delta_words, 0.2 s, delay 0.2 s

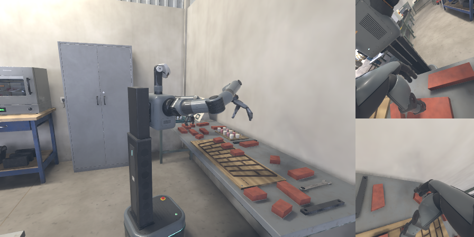R 466 279 1291, -1 100 0, 92 0 -39, 96, tips 17 -13 122, 29 106 123, 6 107 125, -18 107 121. L 120 429 1681, 2 100 0, 77 -2 64, 63, tips 17 -7 124, 27 -86 125, 6 -86 125, -13 -40 66. Base. Camera 530, 0 22 98, 100 -1 0

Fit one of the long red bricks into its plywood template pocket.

R right 0 L left 54 down 23 away 60 cw 19 tipleft 1 open 1t500500500i500500500m500500500r500499500 B500500500
